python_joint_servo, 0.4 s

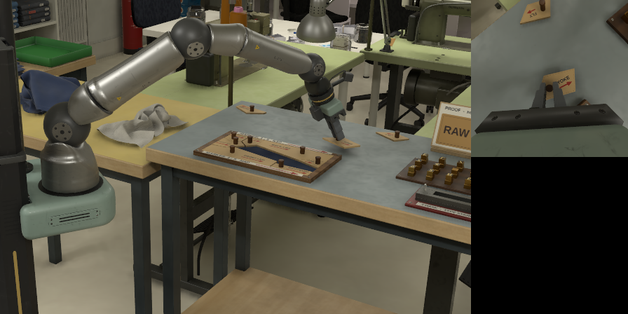R joints 28 49 29 69 -27 41 7, 764 -145 42, 44 -3 -90, -6 -100 0, 13. Torso joints 455. Base. Camera -418 -1799 768, 43 82 -37, 89 -45 2
arm.servo_j([0.497, 0.857, 0.513, 1.210, -0.476, 0.721, 0.122])
arm.gripper.move(0.013)
torso.move(0.455)
base.move(0.000, 0.000, 0.000)

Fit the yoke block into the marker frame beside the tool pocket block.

arm.servo_j([0.619, 0.639, 0.582, 1.540, -0.415, 0.627, 0.070])
arm.gripper.move(0.000)
